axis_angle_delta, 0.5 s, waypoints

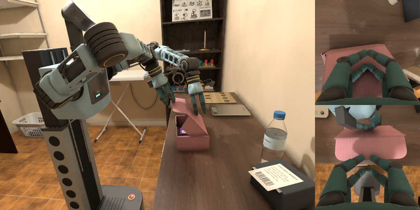R 443 9 994, 39 0 -92, 3 -100 1, 10, tips 19 -14 131, 19 13 131, -19 12 131, -19 -13 131. L 582 7 938, 20 -33 -92, -5 -94 33, 0, tips 19 7 131, 19 -6 131, -19 -6 130, -19 7 131. Base. Camera 508 -763 1270, -15 92 -36, 99 13 -7

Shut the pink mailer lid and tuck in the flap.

right position: 0.2 0.1 0.2; rotation: 0.27 0.94 0.19 1.4; gripper: 1.3; thumb: 0.0 -0.1 0.0; index: 0.0 0.2 0.1; middle: 0.0 0.2 0.1; ring: 0.0 -0.2 0.1
left position: 0.0 0.0 0.0; rotation: 0.71 -0.42 -0.57 0.1; thumb: 0.0 -0.3 -0.1; index: 0.0 0.3 -0.2; middle: 0.0 0.2 -0.1; ring: 0.0 -0.3 -0.2
base: 0.0 0.0 0.0
